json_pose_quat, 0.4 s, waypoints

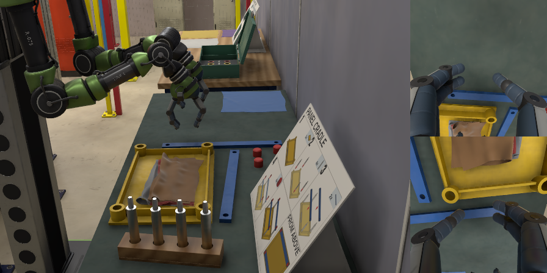R 497 -106 112, -1 0 -100, -100 -1 1, 44, tips 0 -31 146, 12 30 147, -12 30 147. L 496 86 112, -1 0 -100, 100 0 -1, 44, tips 0 31 146, 12 -30 147, -12 -30 147. Base. Camera 650 -1480 668, -6 91 -40, 100 5 -4
{"right": {"position": [0.497, -0.106, 0.112], "rotation": [0.003, 0.710, -0.704, -0.003], "gripper": 0.044, "thumb": [0.000, -0.031, 0.146], "index": [0.012, 0.030, 0.147], "middle": [-0.012, 0.030, 0.147]}, "left": {"position": [0.496, 0.086, 0.112], "rotation": [0.002, -0.705, -0.709, 0.003], "gripper": 0.044, "thumb": [0.000, 0.031, 0.146], "index": [0.012, -0.030, 0.147], "middle": [-0.012, -0.030, 0.147]}, "base": [0.000, 0.000, 0.000]}

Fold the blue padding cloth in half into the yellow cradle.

{"right": {"position": [0.497, -0.105, 0.112]}, "left": {"gripper": 0.045}, "base": [0.005, 0.124, 0.000]}
